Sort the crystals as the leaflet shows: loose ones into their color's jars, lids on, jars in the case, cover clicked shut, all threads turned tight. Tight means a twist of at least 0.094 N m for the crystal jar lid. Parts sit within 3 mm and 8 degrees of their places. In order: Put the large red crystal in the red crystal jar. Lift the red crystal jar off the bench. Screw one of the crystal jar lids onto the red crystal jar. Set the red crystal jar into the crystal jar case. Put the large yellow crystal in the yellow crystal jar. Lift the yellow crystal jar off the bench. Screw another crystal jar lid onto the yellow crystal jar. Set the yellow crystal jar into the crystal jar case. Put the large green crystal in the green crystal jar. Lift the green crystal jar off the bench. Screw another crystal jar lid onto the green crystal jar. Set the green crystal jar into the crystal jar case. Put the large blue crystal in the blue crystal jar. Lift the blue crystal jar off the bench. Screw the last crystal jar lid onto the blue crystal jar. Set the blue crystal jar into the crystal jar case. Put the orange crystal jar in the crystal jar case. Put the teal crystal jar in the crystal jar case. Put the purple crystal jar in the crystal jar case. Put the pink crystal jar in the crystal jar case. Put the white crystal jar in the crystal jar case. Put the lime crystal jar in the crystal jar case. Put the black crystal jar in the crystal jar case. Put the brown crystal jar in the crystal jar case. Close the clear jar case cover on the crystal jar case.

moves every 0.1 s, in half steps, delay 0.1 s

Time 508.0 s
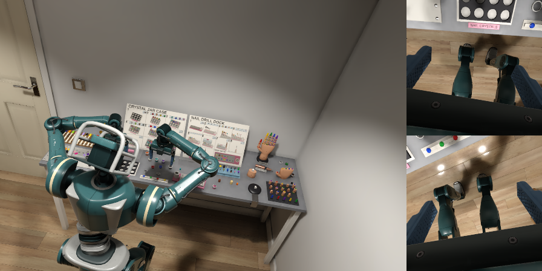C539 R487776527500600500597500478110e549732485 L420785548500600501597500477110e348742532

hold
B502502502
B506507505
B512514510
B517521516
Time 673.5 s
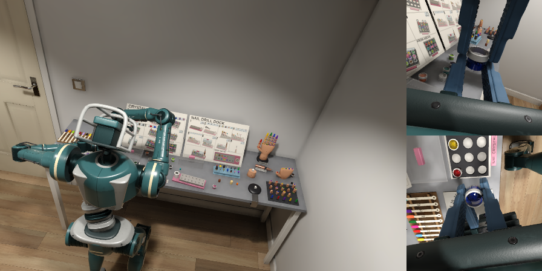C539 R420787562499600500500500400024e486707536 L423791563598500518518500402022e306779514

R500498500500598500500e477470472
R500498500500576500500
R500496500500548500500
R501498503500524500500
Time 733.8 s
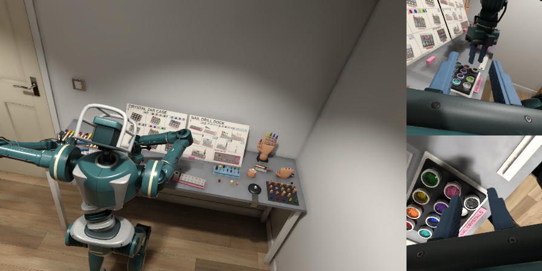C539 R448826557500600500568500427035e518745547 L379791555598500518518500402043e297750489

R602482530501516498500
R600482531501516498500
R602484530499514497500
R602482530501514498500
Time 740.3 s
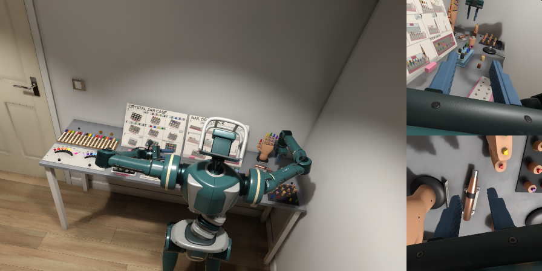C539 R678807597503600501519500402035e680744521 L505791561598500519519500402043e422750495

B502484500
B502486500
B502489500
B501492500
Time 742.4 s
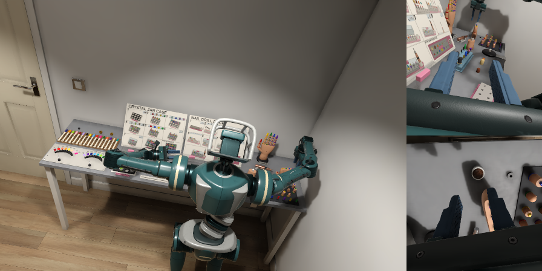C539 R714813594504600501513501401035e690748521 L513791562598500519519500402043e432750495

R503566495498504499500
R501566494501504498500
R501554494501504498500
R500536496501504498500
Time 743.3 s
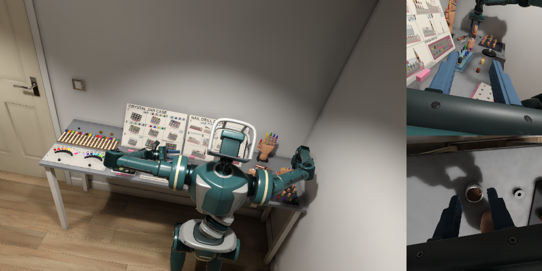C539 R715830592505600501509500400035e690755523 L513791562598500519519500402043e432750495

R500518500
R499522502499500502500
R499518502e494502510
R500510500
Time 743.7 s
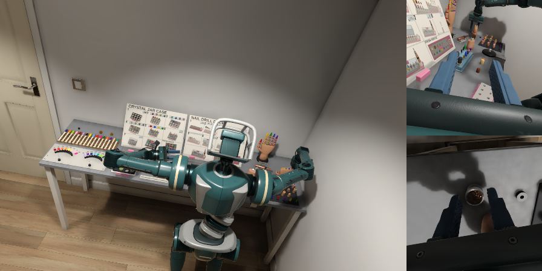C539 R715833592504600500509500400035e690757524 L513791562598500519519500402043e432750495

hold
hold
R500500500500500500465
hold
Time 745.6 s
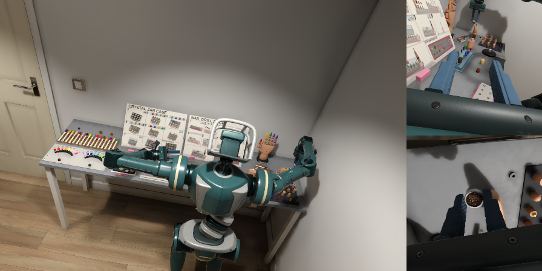C539 R713811595504600501509500400024e689748523 L513791562598500519519500402043e432750495

R417482501
R402498491e509482477
R400506483
R397510476
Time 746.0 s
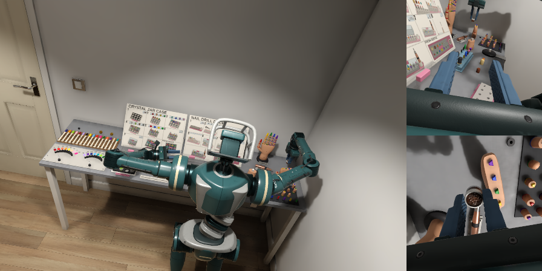C539 R695807595505600501509500400024e691744520 L513791562598500519519500402043e432750495

R399510473
R399508473
R401508474
R399510473
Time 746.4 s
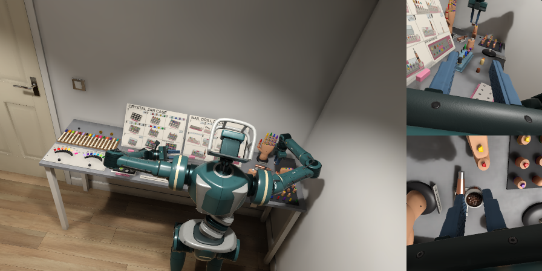C539 R673809589505600501509500400024e692744517 L513791562598500519519500402043e432750495

R401510474e490490517
R398510475e485488524
R399508473e483492527
R399508473e477488533
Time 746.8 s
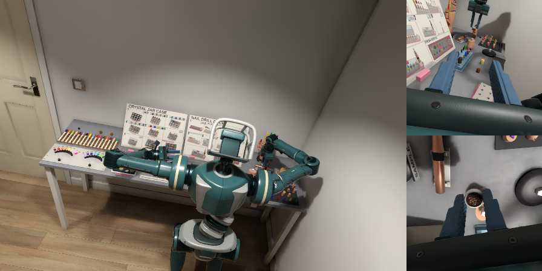C539 R651811583505600500509500400024e690742521 L513791562598500519519500402043e432750495

R399508473500500500500
R401508474
R401510474
R403510475
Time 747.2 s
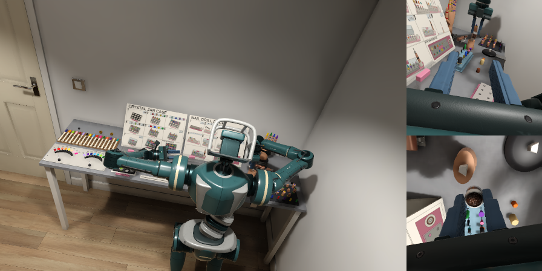C539 R628813577505600500509500400024e684740529 L513791562598500519519500402043e432750495

R407508476
R427506481e457490539
R453504488
R478502494
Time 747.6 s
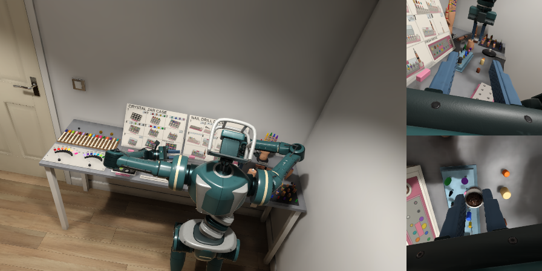C539 R611814572505600500509500400024e674738540 L513791562598500519519500402043e432750495

hold
hold
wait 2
B500503500
B499505500
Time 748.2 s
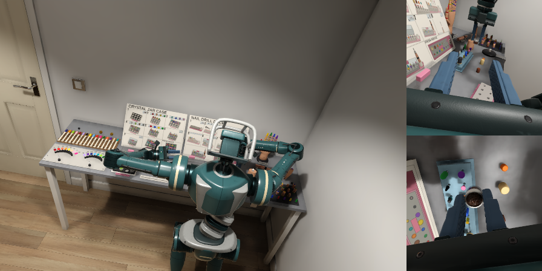C539 R609814571505600500509500400024e672738541 L513791562598500519519500402043e432750495

B499508500
B499510500
B498513500
B498516499
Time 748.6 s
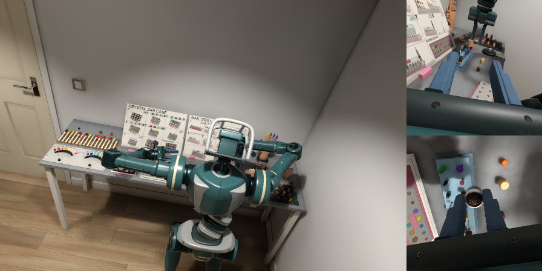C539 R606815571505600500509500400024e669738541 L510791561598500519519500402043e428750495

B498518499
B498520500
B497523500
B497525499
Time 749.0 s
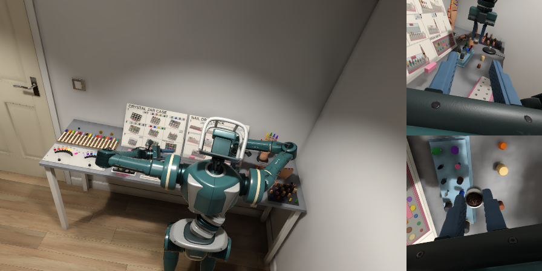C539 R598815571505600500509500400024e661738540 L502791561598500519519500402043e421750495

B496527499
B496529500
B496530500
B496532499
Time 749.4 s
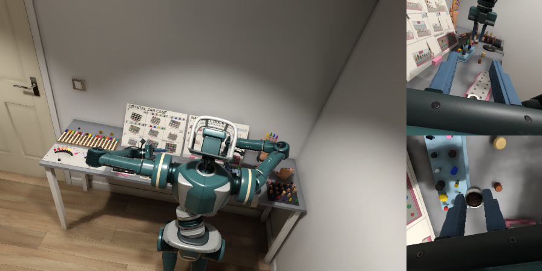C539 R585814570505600500509500400024e646738539 L489791560598500519519500402043e405750494

B496533499
B496535499
B495536499
B495537499
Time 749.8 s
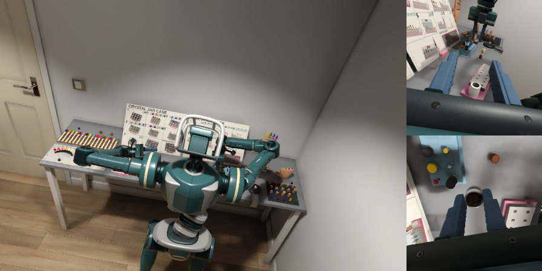C539 R572815569505600500509500400024e635738539 L476791560598500519519500402043e394750494

B495538499
B495539499
B495539499
B495539500
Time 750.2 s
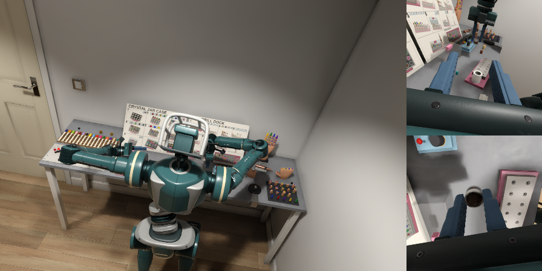C539 R556815568505600500508500400024e618738537 L460791559598500518518500402043e377750493

R500500500 B495539500
B495540499
B495540499
B495539499
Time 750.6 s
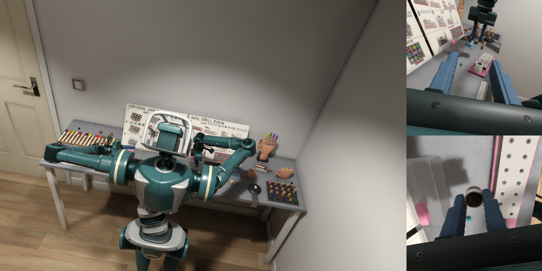C539 R538814567505600500508500400024e601738536 L442791558598500518518500402043e360750493

B495539499
B496538499
B496537499
B496535499
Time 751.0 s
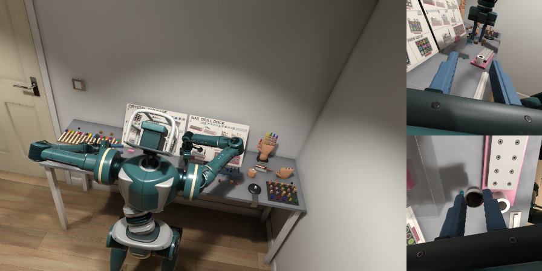C539 R521814566505600500508500400024e584738535 L425791558598500518518500402043e343750492

B495534500
B495533500
B496532499
B497530499
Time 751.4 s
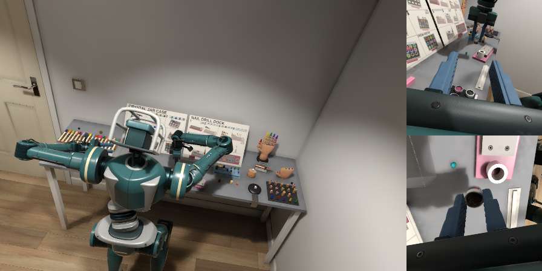C539 R506814565505600500508500400024e569738534 L410791557598500518518500402043e328750492

B497528499
B497526500
B497524500
B497522500
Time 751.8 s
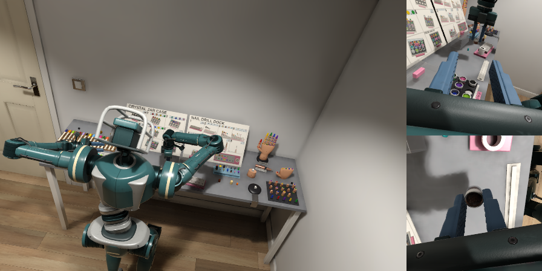C539 R494814565505600500507500400024e556738534 L398791557598500518518500402043e315750492

B497519499
B498517499
B498514500
B498512500
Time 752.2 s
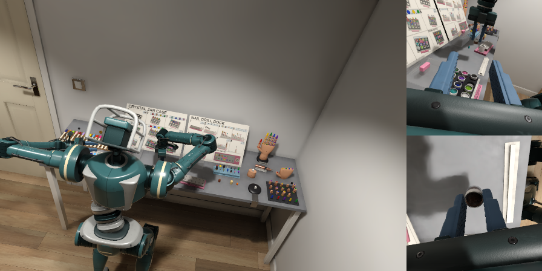C539 R485814564505600500507500400024e547738533 L389791556598500517517500402043e306750492

B499510500
B499507500
B499504500
hold
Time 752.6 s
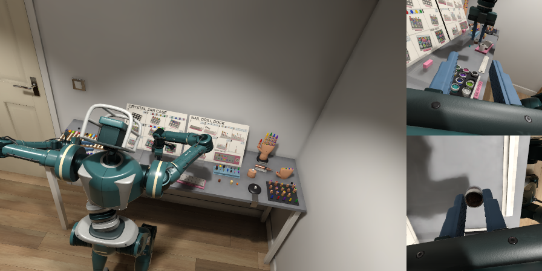C539 R481814564505600500507500400024e543738533 L384791556598500517517500402043e302750491

hold
hold
R485504498500488500500
R466506493500474500500
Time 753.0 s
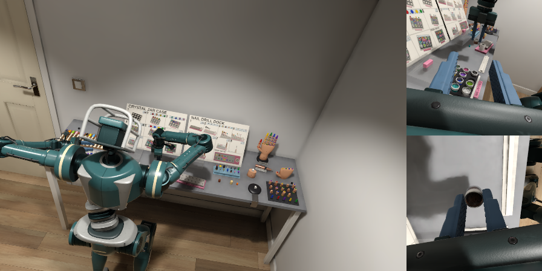C539 R480815564505600500507500400024e543738533 L384791556598500517517500402043e301750491

R439512488500468500500
R417518486500470500500
R406520484500470500500
R403520485500470500500e418506546
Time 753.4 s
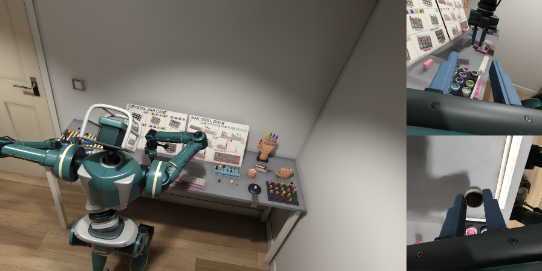C539 R465818561505600501531500405024e529739543 L384791556598500517517500402043e301750491

R402520484500470500500e414506541
R403520482499470502500
R404522483501470503500
R413522484502472501500
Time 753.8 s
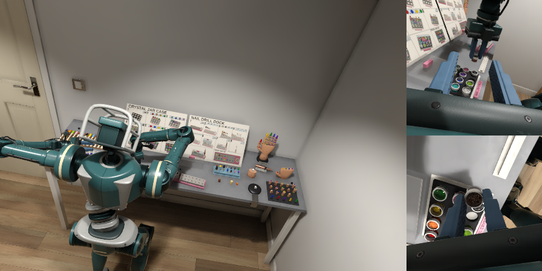C539 R447822558505600502550499413024e514741549 L384791556598500517517500402043e301750491

R436522489502474501500
R462520493499480502500
R483512497499490502500
hold
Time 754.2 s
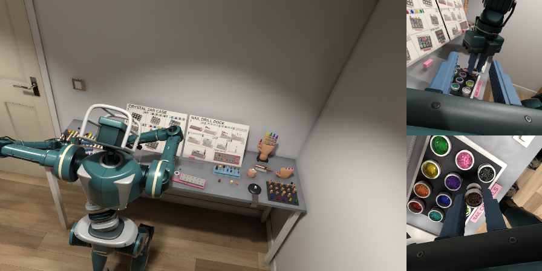C539 R432826555504600503565500424024e501746552 L384791556598500517517500402043e301750491

hold
hold
R502502501
R502508501
R502512501501500498500
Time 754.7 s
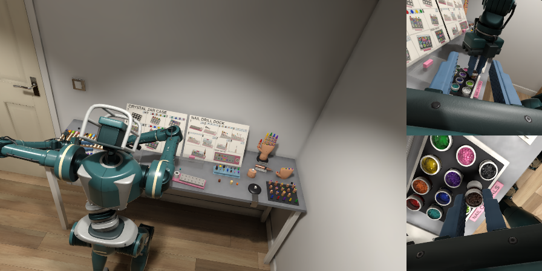C539 R432827555503600503566500425024e501746553 L384791556598500517517500402043e301750491

R502514501
R502518501
R500520500
R498518499
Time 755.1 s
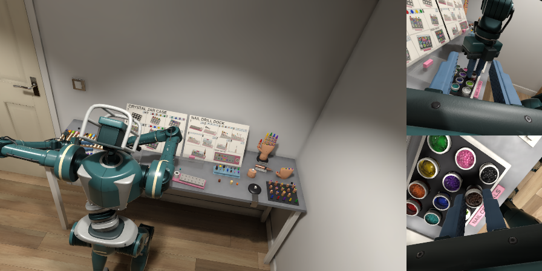C539 R432830555504600503566500425024e500748553 L384791556598500517517500402043e301750491

R500514500
hold
hold
hold
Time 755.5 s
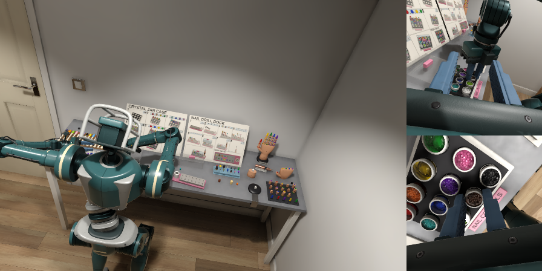C539 R432833555504600503566500425024e500749553 L384791556598500517517500402043e301750491

R500500500500500500511
hold
hold
hold
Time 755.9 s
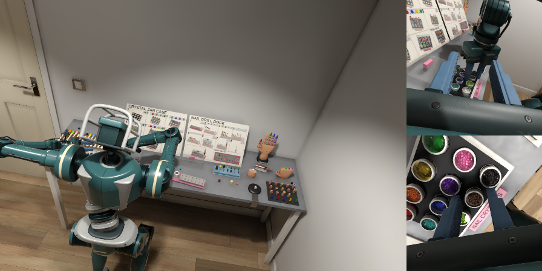C539 R432833555504600503566500425035e500749553 L384791556598500517517500402043e301750491

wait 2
R500490500
R500480504500502500500
R498472518500516500500
R498470534499530502500
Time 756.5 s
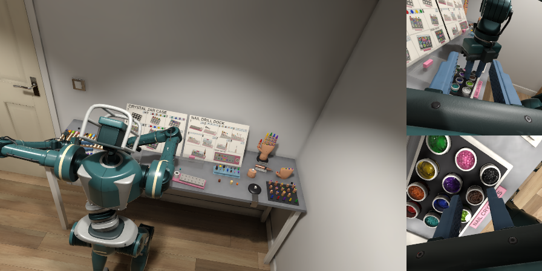C539 R432830556504600503564500423035e500748553 L384791556598500517517500402043e301750491

R497476555499534502500
R496484571499536502500
R495490577498536503500
R497492578501536503500
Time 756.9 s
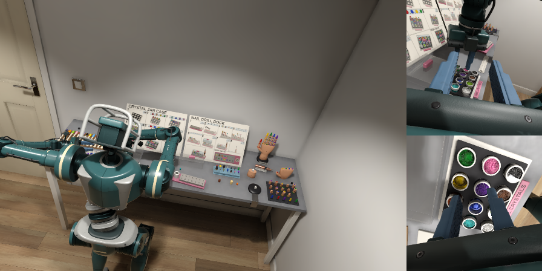C539 R431825569503600501542499409035e500747553 L384791556598500517517500402043e301750491

R497492578501536503500
R497492578501536503500
R497494573501536503500
R496498563501534503500
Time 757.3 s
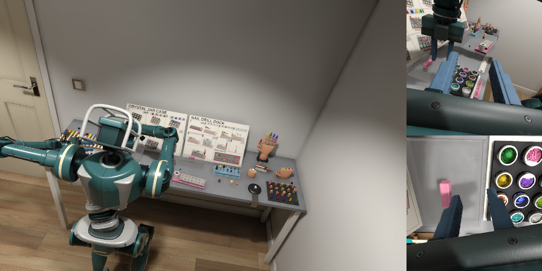C539 R430824586501600499515499401035e496750553 L384791556598500517517500402043e301750491

R497502547502530501500
R499506528502522501500
R500506512502512501500
hold
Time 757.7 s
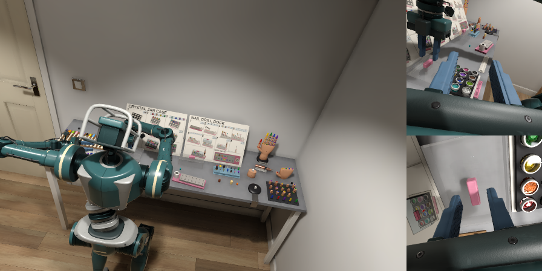C539 R430825595500600499495499400035e490753554 L384791556598500517517500402043e301750491

R500500500
hold
R500502500
R500512500500502500500
R498524499e493506500
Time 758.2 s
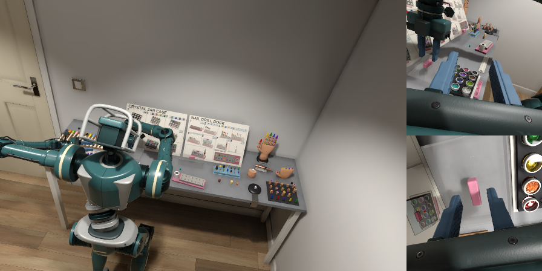C539 R430825595500600500495500400035e490753554 L384791556598500517517500402043e301750491

R498528499
R498524499
R500514500499502502500
hold
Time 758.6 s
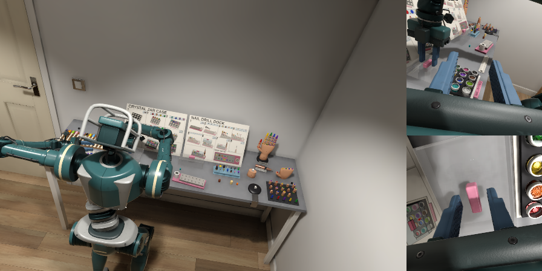C539 R430830595500600500494500400035e489755554 L384791556598500517517500402043e301750491

hold
hold
R500500500500500500465
hold
hold
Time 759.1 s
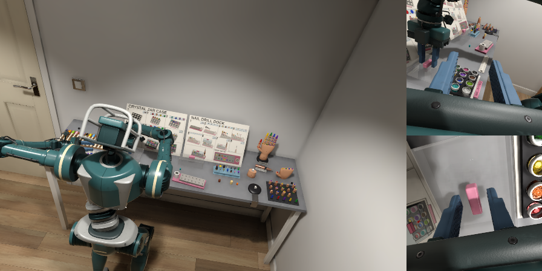C539 R430831595499600499493499400033e489755554 L384791556598500517517500402043e301750491

hold
hold
hold
hold
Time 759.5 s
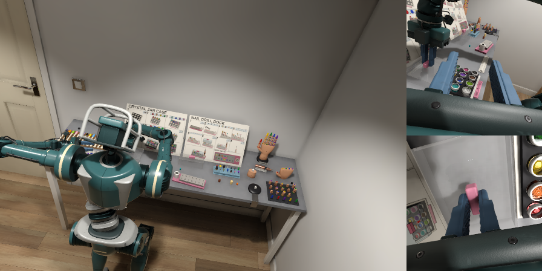C539 R430831595499600499493499400013e489755554 L384791556598500517517500402043e301750491

hold
R500486500
R500470500
R499452497
R499446490498500499500
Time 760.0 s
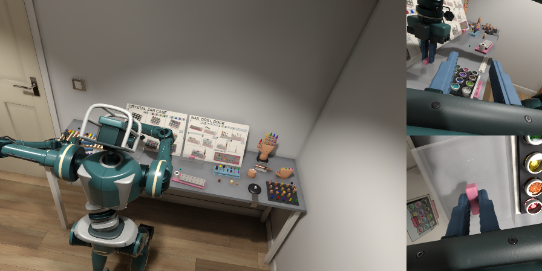C539 R430826595499600499493499400013e490754554 L384791556598500517517500402043e301750491

R499456467498500496500
R497474440
R494490421497500498500
R494500411
